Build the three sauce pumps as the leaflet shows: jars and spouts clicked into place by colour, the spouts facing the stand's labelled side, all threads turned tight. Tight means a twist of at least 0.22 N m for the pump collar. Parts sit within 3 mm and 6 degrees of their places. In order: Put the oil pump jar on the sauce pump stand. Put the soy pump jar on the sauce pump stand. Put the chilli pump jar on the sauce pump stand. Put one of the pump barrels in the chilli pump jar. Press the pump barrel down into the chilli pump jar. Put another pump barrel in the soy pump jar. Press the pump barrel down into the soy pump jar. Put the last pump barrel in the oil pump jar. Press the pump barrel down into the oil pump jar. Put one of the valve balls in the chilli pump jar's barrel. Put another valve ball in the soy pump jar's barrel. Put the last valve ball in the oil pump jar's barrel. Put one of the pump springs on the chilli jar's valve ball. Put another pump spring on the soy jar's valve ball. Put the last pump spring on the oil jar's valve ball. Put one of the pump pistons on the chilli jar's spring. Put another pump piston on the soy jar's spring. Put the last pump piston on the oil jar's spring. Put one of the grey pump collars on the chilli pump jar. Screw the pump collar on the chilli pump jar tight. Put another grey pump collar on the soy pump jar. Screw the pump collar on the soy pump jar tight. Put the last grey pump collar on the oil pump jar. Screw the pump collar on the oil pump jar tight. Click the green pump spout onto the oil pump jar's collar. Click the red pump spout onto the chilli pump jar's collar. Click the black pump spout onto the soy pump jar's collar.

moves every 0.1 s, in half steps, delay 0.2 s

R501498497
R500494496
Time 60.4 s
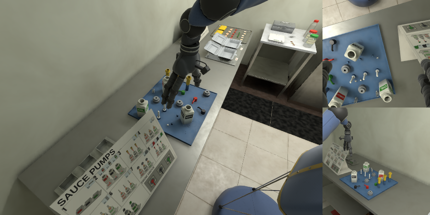C548 R523605369500600499425499434152t500408677i515590678m485590678e629502403

R500486496e496492500
R500474496e496478500
R499460498e496464500
R501450497e497458499
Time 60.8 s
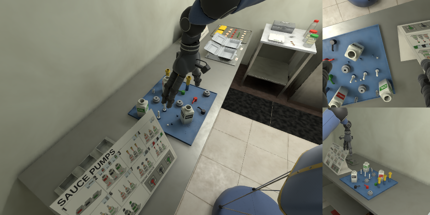C548 R523602369500600499425499434152t500408677i515590678m485590678e629500403

R501444497e499456498
R501450497e497460499
R499456498e496462500
R498456496e496462500
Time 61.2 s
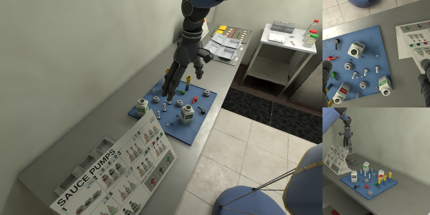C548 R523592369500600499425499434152t500408677i515590678m485590678e630490403

R500454496e496460500
R500454496e496460500
R501454497e496460500
R501458497e496462500
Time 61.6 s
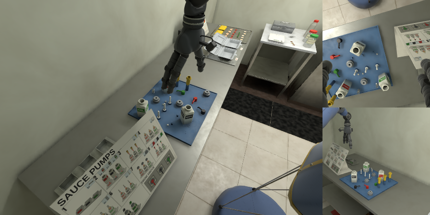C548 R523584369500600499425499434152t500408677i515590678m485590678e630484403

R501458497e496462500
R500458496e496462500
R500456496e496462500
R500458496e496462500
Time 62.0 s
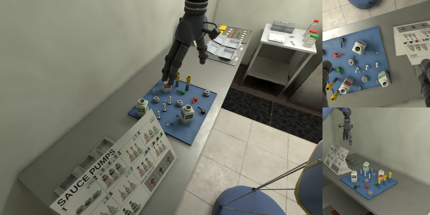C548 R523574369500600499425499434152t500408677i515590678m485590678e630472403

R499458498e496462500
R499458498e494462501
R500462496e493464504
R500472496e494472505
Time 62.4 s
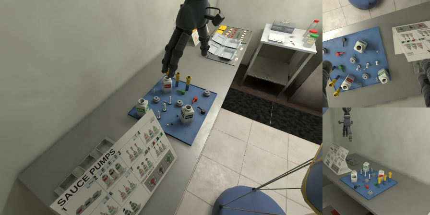C548 R523566369500600499425499434152t500408677i515590678m485590678e630464403

R501486497e493488504
hold
hold
R500496496
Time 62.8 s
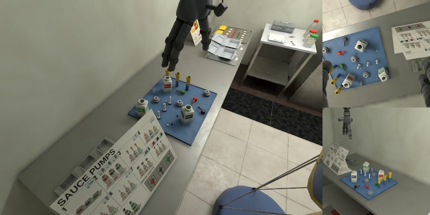C548 R523563369500600499425499434152t500408677i515590678m485590678e629460403

hold
hold
B500505503
B500514509
B500526516
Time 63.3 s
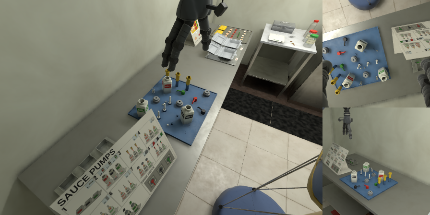C548 R523562369499600499425499434152t500408677i515590678m485590678e628460403

B499538522
B499548528
B498556534
B498563538
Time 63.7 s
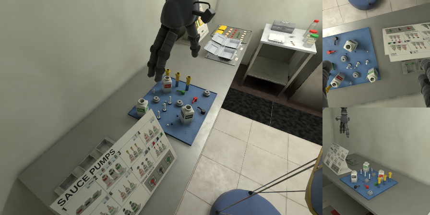C548 R507562349500600499429499429152t500408677i515590678m485590678e609460389

B498567540
B498568541
B497568541
B498564539
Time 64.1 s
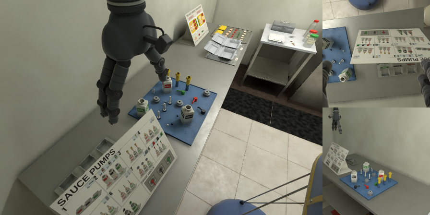C548 R481562311500600499438499422152t500408677i515590678m485590678e579460363

B498558536
B499551531
B499541524
B499529518
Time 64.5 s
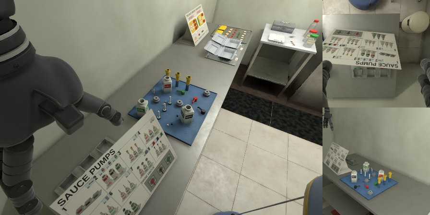C548 R461562273500600499446499416152t500408677i515590678m485590678e554460336

B500517511
hold
hold
hold
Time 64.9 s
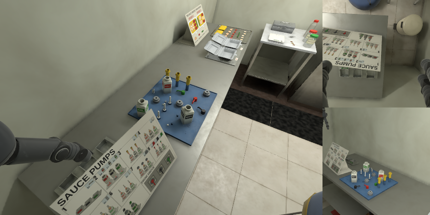C548 R455562261500600499449499414152t500408677i515590678m485590678e546459327

hold
hold
hold
hold
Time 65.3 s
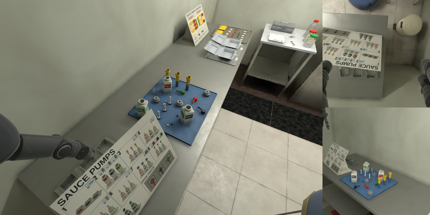C548 R456562261500600499449499414152t500408677i515590678m485590678e546460327

hold
E499500
E484500
E456501
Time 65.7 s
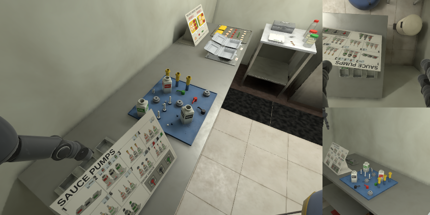C548 R456562261500600499449499414152t500408677i515590678m485590678e546460327

E421502
E390503
E374504
E374504
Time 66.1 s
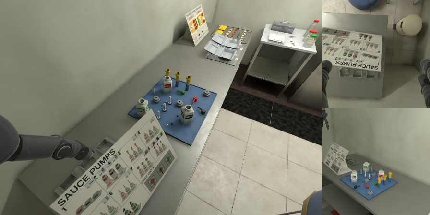C548 R456562261500600499449499414152t500408677i515590678m485590678e546460327

E394503
E428502
hold
hold
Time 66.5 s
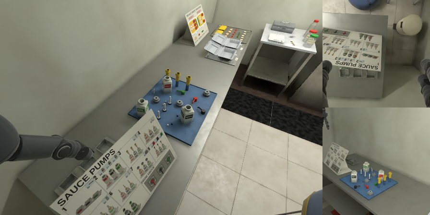C548 R456562262500600499449499414152t500408677i515590678m485590678e546460327

hold
hold
hold
hold
R504500512t500501500i500499500m500499500
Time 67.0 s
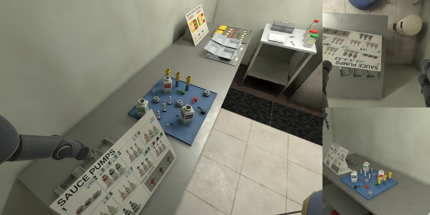C548 R456562261500600499449499414152t500408677i515590678m485590678e546460327

R506504533500498500500t500510500i500490500m500490500
R510518561t500512500i500488500m500488500
R514532584500496500500t500510499i500489499m500489499
R515544604500496500500t500508499i500490499m500490499e522520569
R515550611500494500500t500507500i500489500m500489500e525520572
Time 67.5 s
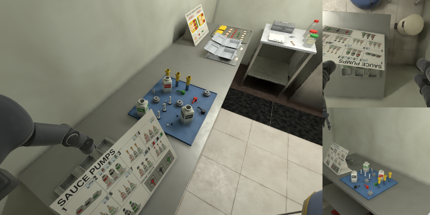C548 R457565271500600499450499413137t500419677i515579679m485579679e549462336

R516554612502494501500t500506500i500488500m500488500e524524573
R517556610503492500500t500506500i500488500m500488500e524530573
R517556610503492500500t500507500i500488500m500488500e525532569
R516556612500492500500t500508500i500488500m500488500e525530565
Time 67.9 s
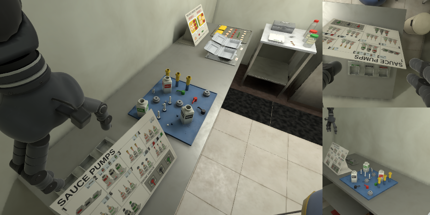C548 R460576294500600499454499411115t500428677i515565678m485565678e555466352

R516556612502492501500t500509500i500488500m500488500
R517556610502492501500t500509500i500495500m500495500
R516556612503492500500t500509500i500495500m500495500
R515554611503492500500t500509500i500496500m500496500e523532551
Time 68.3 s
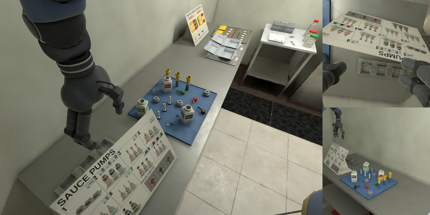C548 R463589318500600499460499409091t500438677i515551678m485551678e561472366

R515556611503492500500t500509500e524530546
R516556609502490501500t500501500i500496500m500496500e523538551
R516556612502490501500t500509499i500491499m500491499e524562566
R516556612502492501500t500502500i500498500m500498500e523566565
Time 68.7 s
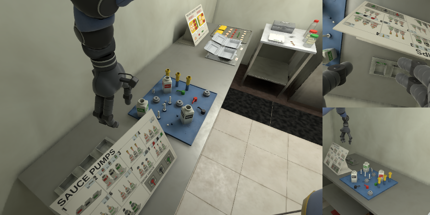C548 R466601343500600499465499406076t500448677i515547678m485547678e567479376

R516556612502492501500t500511499i500495500m500495500e520564558
R515556611503492500500t500499500i500505500m500505500e520570555
R516556609503494500500t500499500e519566550
R516560609502494501500i500505500m500505500e517558542
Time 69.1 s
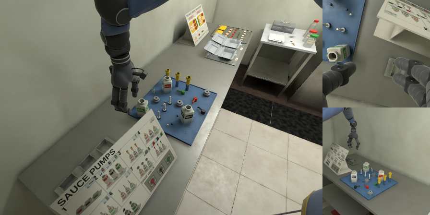C548 R469613367500600499472499404063t500455676i515541678m485541678e572492389

R515560604502494501500e516568543
R515564594502494501500t500499500e511572540
R512560577
R508552557502498501500
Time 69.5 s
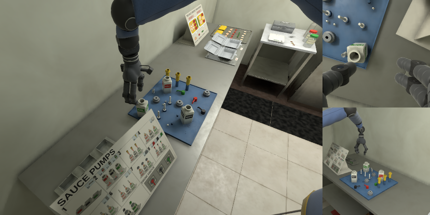C548 R472627390500600499476499403071t500453676i515546678m485546678e576505398

R504540532503498500500
R502526511e493538510
R500510500e497528508
R503502500
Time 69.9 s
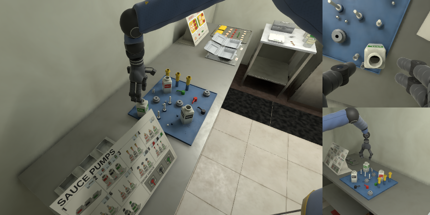C548 R474637401500600500478500402072t500452676i515546678m485546678e576512401

hold
hold
hold
hold
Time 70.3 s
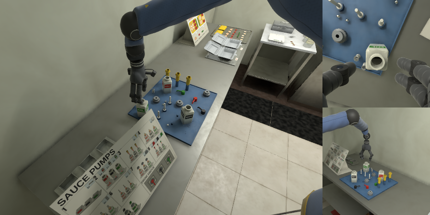C548 R474639401500600500478500402072t500452676i515546678m485546678e577513402

R501496496
R500494493
hold
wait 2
R500512497
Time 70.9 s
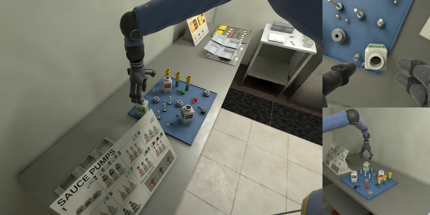C548 R474638401500600500478500402072t500452676i515546678m485546678e577513401

R498530499
R498550499500502500500
R500560497e486556510
R501562496e494566515
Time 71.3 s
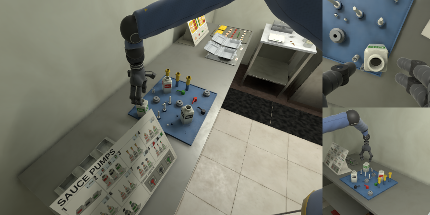C548 R474644401501600500477500403072t500452676i515546678m485546678e575517402

R502556497
R501538498
R501522496
R501508496
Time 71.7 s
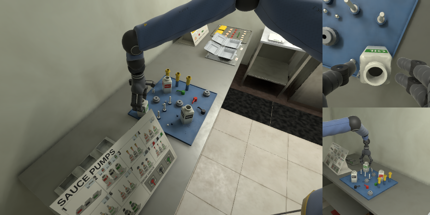C548 R474656401501600500477500403072t500452676i515546678m485547678e574527404

hold
hold
hold
hold
R501498498
